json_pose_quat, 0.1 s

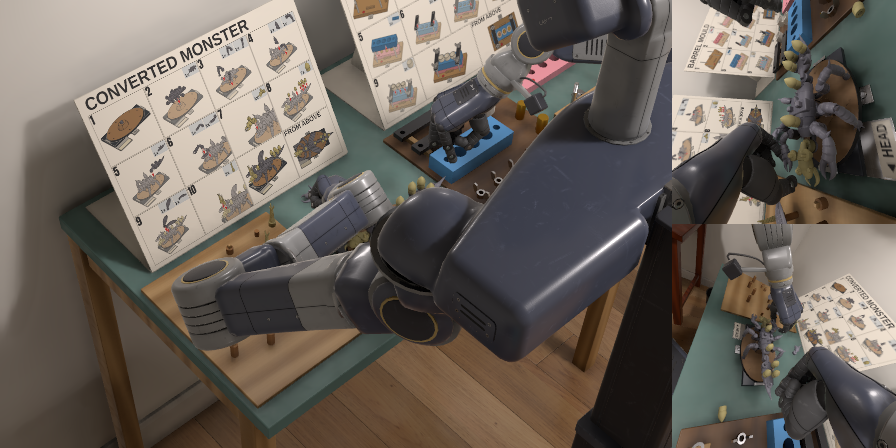R 428 -227 116, 0 0 -100, 50 86 0, 0, tips 21 44 80, 17 47 124, 7 44 75, -10 40 67, -22 38 60. L 492 -11 41, 33 26 -91, -61 80 1, 11, tips 15 -28 124, 15 -65 125, 6 -43 74, -10 -40 66, -21 -39 60. Base. Camera -402 787 1345, 50 -46 -73, -66 -75 1
{"right": {"position": [0.428, -0.227, 0.116], "rotation": [0.000, -0.260, -0.966, -0.001], "gripper": 0.000, "thumb": [0.021, 0.044, 0.080], "index": [0.017, 0.047, 0.124], "middle": [0.007, 0.044, 0.075], "ring": [-0.010, 0.040, 0.067], "little": [-0.022, 0.038, 0.060]}, "left": {"position": [0.492, -0.011, 0.041], "rotation": [0.203, -0.311, 0.926, 0.073], "gripper": 0.011, "thumb": [0.015, -0.028, 0.124], "index": [0.015, -0.065, 0.125], "middle": [0.006, -0.043, 0.074], "ring": [-0.010, -0.040, 0.066], "little": [-0.021, -0.039, 0.060]}, "base": [0.000, 0.000, 0.000]}

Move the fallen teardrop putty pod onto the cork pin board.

{"right": {"position": [0.428, -0.226, 0.116], "rotation": [0.000, -0.260, -0.966, -0.002], "index": [0.017, 0.047, 0.125], "middle": [0.007, 0.044, 0.074], "little": [-0.022, 0.039, 0.060]}, "left": {"position": [0.492, -0.011, 0.038], "ring": [-0.010, -0.040, 0.067], "little": [-0.021, -0.039, 0.059]}}
